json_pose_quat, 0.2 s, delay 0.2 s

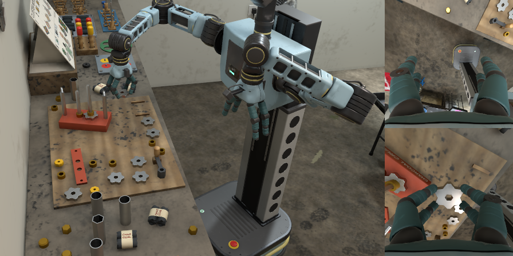R 419 -371 121, 0 0 -100, -100 -7 0, 40, tips 19 -28 130, 19 28 131, -19 29 131, -19 -29 131. L 377 294 364, 0 0 -100, 0 -100 0, 112, tips 19 66 131, 19 -66 131, -19 -66 131, -19 66 131. Base. Camera 1104 984 1051, -50 -64 -59, -81 58 6
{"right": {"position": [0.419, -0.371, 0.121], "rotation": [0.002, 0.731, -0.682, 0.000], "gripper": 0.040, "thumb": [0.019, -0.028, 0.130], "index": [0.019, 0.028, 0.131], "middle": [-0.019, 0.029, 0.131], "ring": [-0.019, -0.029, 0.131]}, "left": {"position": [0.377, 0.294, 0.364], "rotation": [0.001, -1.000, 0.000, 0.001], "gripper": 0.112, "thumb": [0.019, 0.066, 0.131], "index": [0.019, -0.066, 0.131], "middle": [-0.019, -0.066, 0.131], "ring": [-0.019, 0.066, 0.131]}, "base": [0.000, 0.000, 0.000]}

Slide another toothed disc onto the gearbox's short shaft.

{"right": {"position": [0.498, -0.384, 0.197], "rotation": [0.000, 0.842, -0.539, 0.001], "gripper": 0.025, "thumb": [0.019, -0.014, 0.127], "index": [0.019, 0.005, 0.124], "middle": [-0.019, 0.005, 0.124], "ring": [-0.019, -0.006, 0.124]}, "left": {"position": [0.376, 0.293, 0.364]}}
